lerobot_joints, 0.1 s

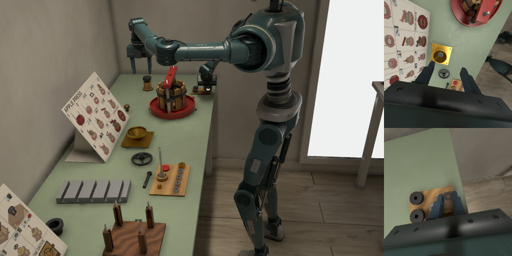R joints 68 34 -117 78 -136 76 138, 488 -335 24, 22 -58 -78, -93 -37 2, 21. L joints 92 35 -85 74 -90 97 -31, 559 221 329, 0 1 -100, -94 -35 0, 62. Torso joints 497. Base. Camera -395 1560 973, 40 -76 -51, -89 -45 -4
{"right_j1.pos": 68.5, "right_j2.pos": 33.5, "right_j3.pos": -116.8, "right_j4.pos": 78.5, "right_j5.pos": -135.7, "right_j6.pos": 76.0, "right_j7.pos": 138.1, "right_grip.pos": 19, "left_j1.pos": 92.1, "left_j2.pos": 35.1, "left_j3.pos": -84.9, "left_j4.pos": 73.9, "left_j5.pos": -90.4, "left_j6.pos": 96.9, "left_j7.pos": -30.9, "left_grip.pos": 56, "t1.pos": 496.8, "forward.pos": 0.0, "left.pos": 0.0, "turn_left.pos": 0.0}

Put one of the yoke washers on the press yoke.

{"right_j1.pos": 68.8, "right_j2.pos": 34.0, "right_j3.pos": -116.7, "right_j4.pos": 79.2, "right_j5.pos": -135.5, "right_j6.pos": 76.2, "right_j7.pos": 138.2, "right_grip.pos": 0, "left_j1.pos": 92.1, "left_j2.pos": 35.1, "left_j3.pos": -84.9, "left_j4.pos": 73.9, "left_j5.pos": -90.4, "left_j6.pos": 96.9, "left_j7.pos": -30.9, "left_grip.pos": 56, "t1.pos": 496.7, "forward.pos": 0.0, "left.pos": 0.0, "turn_left.pos": 0.0}
